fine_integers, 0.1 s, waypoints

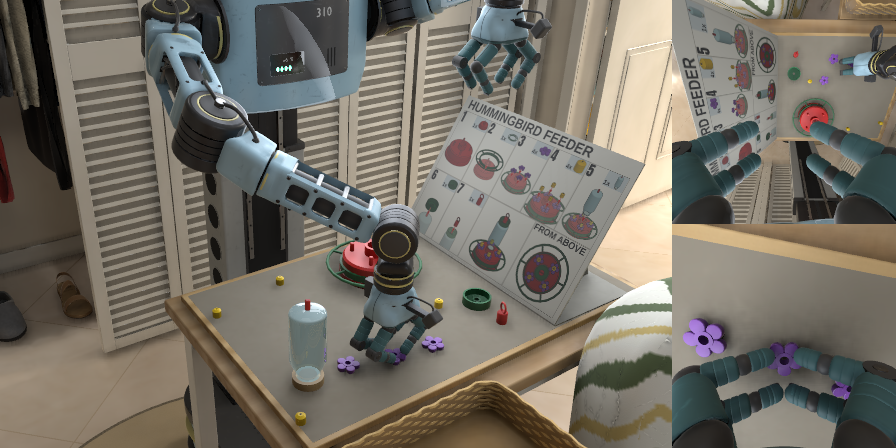R 536 -101 10, 0 0 -100, 17 -99 0, 16, tips 19 -15 109, 19 16 109, -19 8 106, -19 -8 106. L 446 157 378, 0 0 -100, 0 -100 0, 45, tips 19 31 115, 19 -31 115, -19 -31 115, -19 31 115. Base. Camera 1225 -672 711, -73 50 -46, 55 83 1
53578,-10126,1018,31287,2701,40,1551,1861,-1547,10920,1857,1624,10945,-1857,822,10556,-1857,-835,10577,44582,15667,37821,31411,2,-26,4545,1855,3085,11465,1857,-3080,11474,-1857,-3080,11474,-1857,3088,11472,0,0,0

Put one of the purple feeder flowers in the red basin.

53599,-10198,784,31347,2741,-33,94,1861,-903,10606,1857,574,10396,-1857,686,10483,-1857,-668,10506,44639,15693,37808,31422,3,-15,4559,1846,3148,11512,1857,-3092,11467,-1857,-3092,11467,-1857,3098,11464,13,14,0
